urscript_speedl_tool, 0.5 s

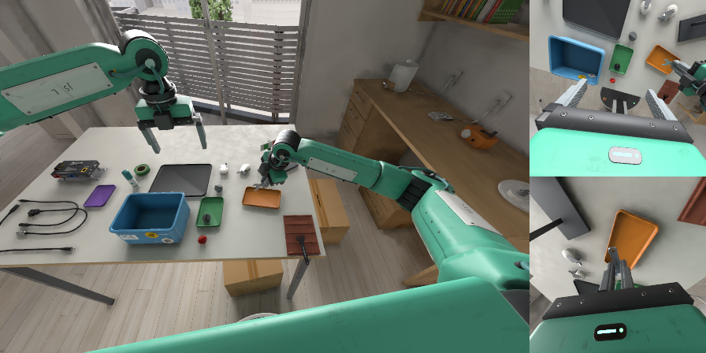R 1 543 472, -30 94 15, 31 25 -92, 11. L -222 319 405, 0 100 0, 99 0 16, 110. Camera 638, 0 73 68, 100 0 0

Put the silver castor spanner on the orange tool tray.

speedl(in_tool([-0.011, 0.024, 0.070, -0.19, -0.24, 0.65]), a=5) # right
rq_move(255) # right
speedl(in_tool([0.000, 0.000, 0.000, 0.00, 0.00, 0.00]), a=5) # left
rq_move(0) # left
